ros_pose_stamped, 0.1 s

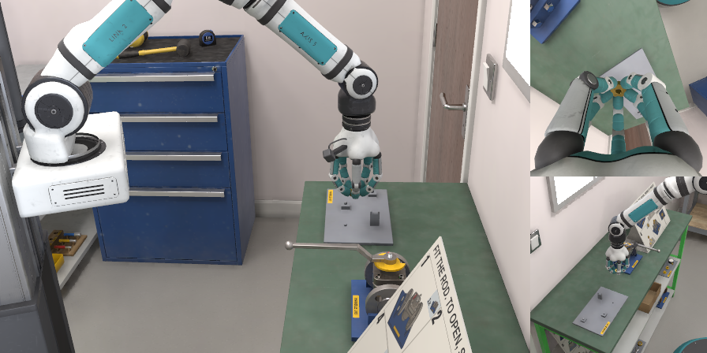R 648 -46 1001, 0 0 -100, 33 94 0, 17, tips 0 -17 146, 17 -5 146, 10 13 146, -10 12 145, -16 -5 146. Camera 198 -1186 1640, 19 88 -44, 97 -24 -5
pose: {position: {x: 0.6482, y: -0.0458, z: 1.0011}, orientation: {x: -0.168, y: -0.986, z: -0.001, w: 0.001}}
gripper: {position: 0.0166}
thumb: {thumb_x: 0.0000, thumb_y: -0.0174, thumb_z: 0.1457}
index: {index_x: 0.0168, index_y: -0.0045, index_z: 0.1458}
middle: {middle_x: 0.0099, middle_y: 0.0127, middle_z: 0.1457}
ring: {ring_x: -0.0097, ring_y: 0.0121, ring_z: 0.1453}
little: {little_x: -0.0160, little_y: -0.0047, little_z: 0.1459}

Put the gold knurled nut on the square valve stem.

pose: {position: {x: 0.6454, y: -0.0699, z: 1.0143}, orientation: {x: -0.090, y: -0.996, z: 0.000, w: 0.001}}
gripper: {position: 0.0017}
thumb: {thumb_x: 0.0000, thumb_y: 0.0018, thumb_z: 0.1343}
index: {index_x: -0.0102, index_y: 0.0016, index_z: 0.1269}
middle: {middle_x: -0.0068, middle_y: -0.0084, middle_z: 0.1269}
ring: {ring_x: 0.0083, ring_y: -0.0069, ring_z: 0.1283}
little: {little_x: 0.0120, little_y: 0.0003, little_z: 0.1269}
